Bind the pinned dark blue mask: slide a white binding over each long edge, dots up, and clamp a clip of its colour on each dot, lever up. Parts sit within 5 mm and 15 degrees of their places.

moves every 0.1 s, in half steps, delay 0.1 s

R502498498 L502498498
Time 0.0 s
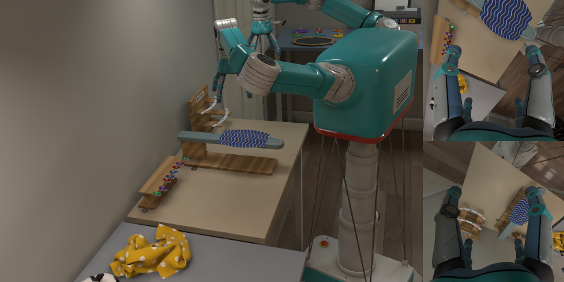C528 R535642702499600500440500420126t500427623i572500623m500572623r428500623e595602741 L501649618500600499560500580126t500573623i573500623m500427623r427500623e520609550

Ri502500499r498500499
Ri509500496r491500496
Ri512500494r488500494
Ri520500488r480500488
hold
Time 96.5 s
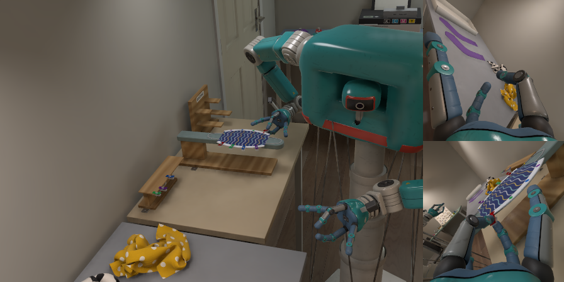C528 R532712664436508424499599512000t500493622i575500622m500507621r419500620e531645711 L546683472409509459491400496018t500516623i595500610m500484623r404500609e652647464

R494498492
R496498494
hold
Rt500518487m500478485r497500498
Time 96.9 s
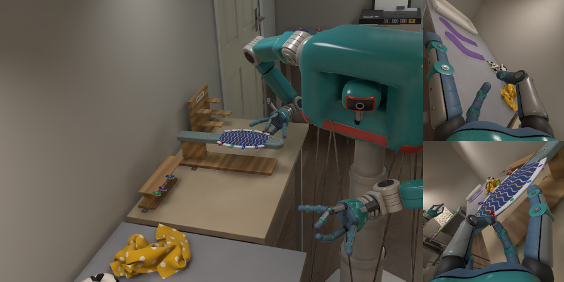C528 R531712663436509424499599512000t500493622i575500622m500507621r419500620e530645711 L546683472409509459491400496018t500516623i595500610m500484623r404500609e652647464

R500498500t500507496m500492496r499500499
Rt500499500m500501500r499500500
R500498498t500498500m500502500
Rt500498499m500501498
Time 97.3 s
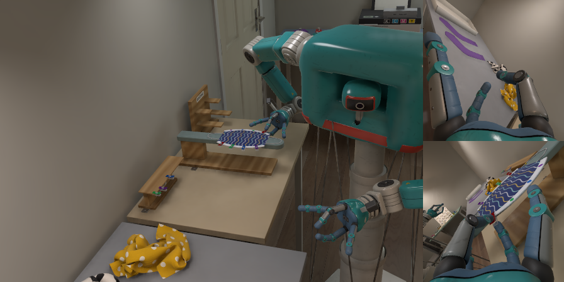C528 R531712663436509424499599512007t500490623i575500622m500511622r419500620e530645711 L546683472409509459491400496018t500516623i595500610m500484623r404500609e652647464

R500498500t500497499m500502499
Rt500490500i510500495m500509500r492500495
Ri514500492m500511501r492500494
Rt500493501i514500492m500508501r492500495
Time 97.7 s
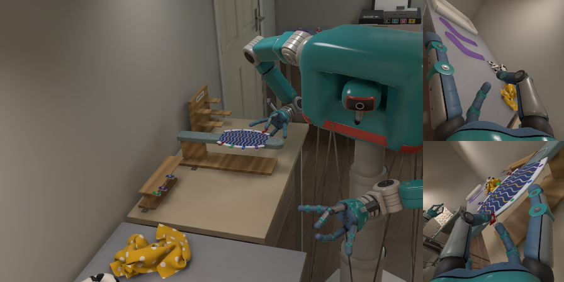C528 R531712663436509424499599512021t500482622i582500619m500517622r414500617e530645711 L546683472409509459491400496018t500516623i595500610m500484623r404500609e652647464

Ri511500492m500504501r493500495
R504498504i509500493r492500494
R508498508r494500495
R514498516 L502498500
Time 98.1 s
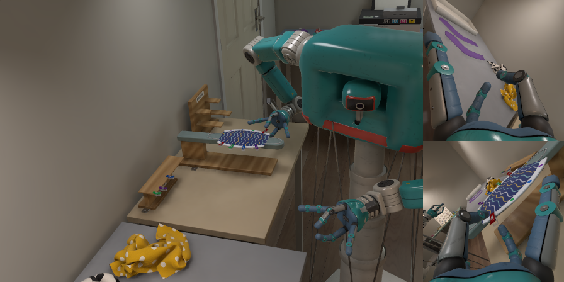C528 R532712664436508424499599512028t500480623i594500610m500521623r406500610e531645711 L546683472409509459491400496018t500516623i595500610m500484623r404500609e652647464

R517496522t500504500i502500498m500497500r498500498
R519484524m500496500
R518466520t500501500i501500499m500499500
R508446510500502500500t500506497i499500501m500490496r499500499
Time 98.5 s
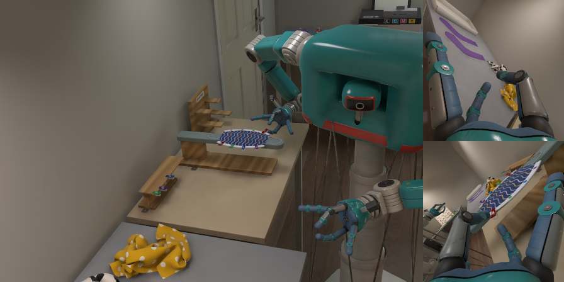C528 R536709668436509424499599512022t500483623i596500609m500518623r406500611e532643713 L546683472409509459491400496018t500516623i595500610m500484623r404500609e653647464

R492434496500504500500t500501500i501500499m500498500r498500498
R467434475502510500500t500506498i499500501m500492497
R443440453502516500500t500510495i495500504m500487493r501500501e454456483
R424458432502522500500t500498501i501500500m500502501r497500497
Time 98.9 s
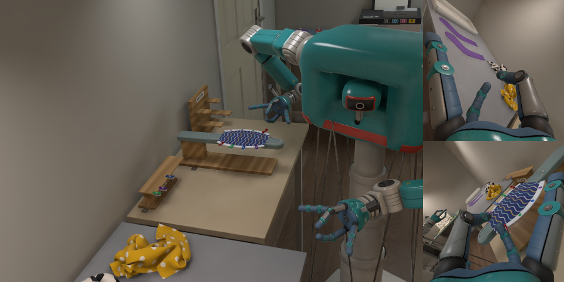C528 R529695663430510429500599513008t500489621i595500610m500510620r407500611e525632711 L546683472409509459491400496018t500516623i595500610m500484623r404500609e653648463

R408476420502526500500m500506503
R402488416500528498500t500493504r497500497
R402494414500528498500r497500497
R402496412502530500500
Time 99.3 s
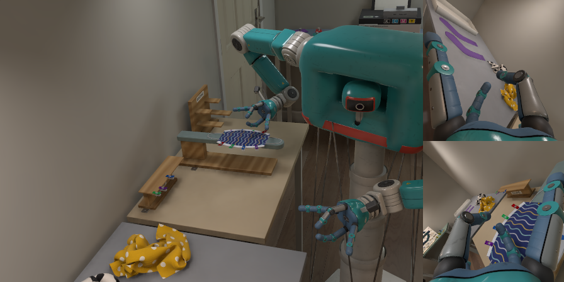C528 R508692645417511445504599514018t500484623i596500609m500515623r407500612e517631707 L546683472409509459491400496018t500516623i595500610m500484623r404500609e653648463

R402498412504530500500e469548469
R402500412504532498500
R402502410502532498500
R404506410502534496500
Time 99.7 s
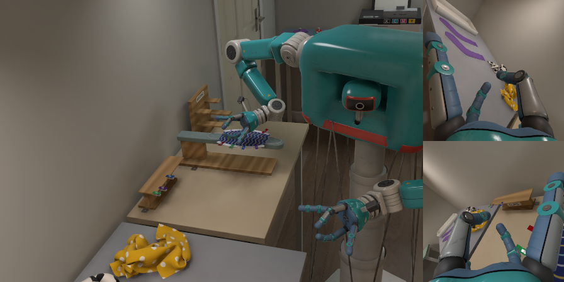C528 R486692626407512466508599514019t500484623i596500609m500516623r407500612e511645699 L546683472409510459491400496018t500516623i595500610m500484623r404500609e653647464

R406510410504534496500
R410518410504534498500e470596405
R414526412504534498500
R422532416502532498500
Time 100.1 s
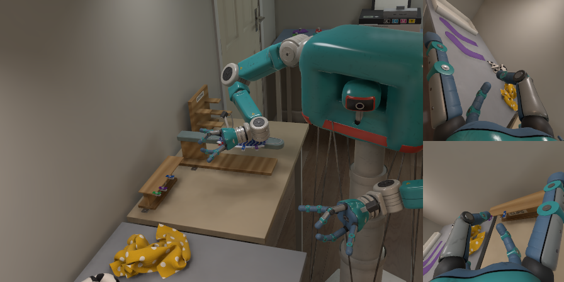C528 R465696607401514492513598514019t500484623i596500609m500516623r407500612e505666679 L546683472409510459491400496018t500516623i595500610m500484623r404500609e653647464

R432538422502528498500
R440542431502526498500
R444546435502526498500
R446546435502524498500
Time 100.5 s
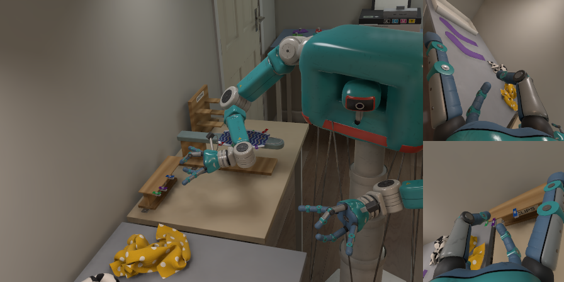C528 R449707589402515516517598511019t500484623i596500609m500516623r407500612e504679654 L546683472409510459491400496018t500516623i595500610m500484623r404500609e653647464

R447546437502524498500
R453542445502522498500
R461536453502518500500
R471524467502512500500
